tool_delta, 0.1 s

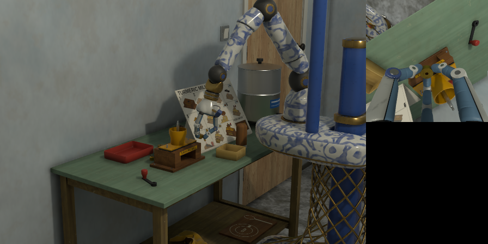R 70 609 2069, -26 96 -8, -96 -26 9, 20, tips 0 -19 146, 16 9 146, -14 9 146. Base. Camera 750, 0 26 97, 100 0 0

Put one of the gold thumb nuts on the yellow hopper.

R521546481499501501485t500512494i485491492m515491491 B500500500
